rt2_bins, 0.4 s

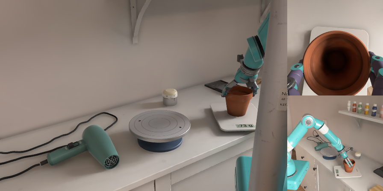R 524 178 921, 47 18 -86, 36 -93 0, 93, tips 0 -52 123, 10 56 124, -10 55 124. Camera -465 253 1317, 89 25 -38, 26 -97 -5

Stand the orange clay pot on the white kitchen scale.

0 128 128 128 128 128 128 9 128 118 128 128 138 128 128 138 128
